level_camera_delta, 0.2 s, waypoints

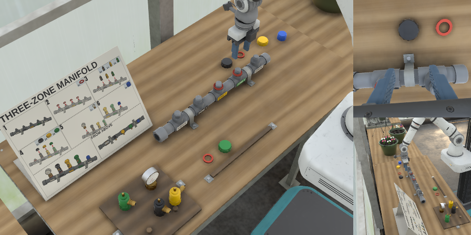R 223 1123 1172, 0 100 -1, 73 0 68, 50. Base. Camera 1228, 0 79 61, 100 0 0

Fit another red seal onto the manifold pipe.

R509529549500500500500 B500500500
